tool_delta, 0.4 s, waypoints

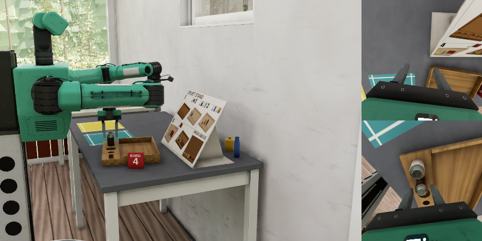R -346 464 1773, 4 98 -20, 99 0 17, 46. L -124 368 1969, 10 99 -2, 19 -4 -98, 66. Base. Camera 546, 0 22 98, 100 1 0

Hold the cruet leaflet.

R476532436504512528500 L518499512485523524493 B500500500
